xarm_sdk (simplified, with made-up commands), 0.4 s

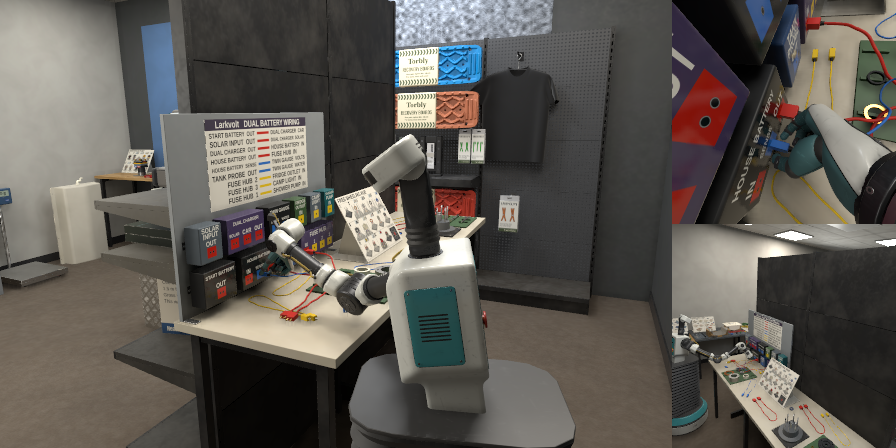R 619 -604 924, 70 13 -70, -22 -90 -38, 14, tips 14 27 124, 15 68 126, 6 43 73, -10 40 65, -21 38 58. Base. Camera 10 952 1453, 22 -95 -21, -98 -22 -2
arm.set_servo_cartesian([618.7, -604.4, 924.3, -151.7, -36.9, -31.6])
arm.set_gripper_position(124)
arm.move_thumb(14.5, 26.7, 124.0)
arm.move_index(14.9, 68.1, 125.7)
arm.move_middle(6.0, 43.4, 72.7)
arm.move_ring(-10.0, 40.3, 65.1)
arm.move_little(-21.2, 38.2, 57.6)
base.move(0.0, 0.0, 0.0)

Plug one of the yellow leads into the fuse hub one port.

arm.set_servo_cartesian([593.2, -601.5, 938.9, -151.7, -36.9, -31.6])
arm.set_gripper_position(147)
arm.move_thumb(15.3, 24.7, 124.8)
arm.move_index(14.8, 69.2, 125.7)
arm.move_middle(6.0, 43.6, 74.1)
arm.move_ring(-10.1, 40.2, 65.8)
arm.move_little(-21.4, 39.2, 59.2)
base.move(0.1, 0.0, 0.0)
